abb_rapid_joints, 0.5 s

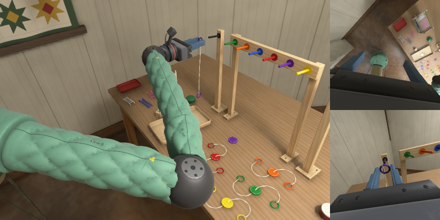R joints 22 74 -20 120 -9 -73 80, 762 -645 401, 78 -62 0, -62 -78 0, 29. L joints 124 21 -102 81 -59 96 -122, 806 -3 605, 0 0 -100, 0 -100 0, 110. Torso joints 713. Camera -134 -871 781, 72 33 -61, 34 -93 -10
T_ROB_R: MoveAbsJ [22.2,74.4,-19.8,119.8,-8.8,-73.3,80.0], vmax, fine, tool0;
T_ROB_R: g_MoveTo 29.3;
T_ROB_L: MoveAbsJ [124.3,21.1,-102.3,80.6,-59.1,95.9,-122.3], vmax, fine, tool0;
T_ROB_L: g_MoveTo 110.0;
Set_torso [712.6];

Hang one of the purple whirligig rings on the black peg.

T_ROB_R: MoveAbsJ [25.9,71.4,-20.9,114.0,-9.0,-69.0,77.3], vmax, fine, tool0;
T_ROB_R: g_MoveTo 0.0;
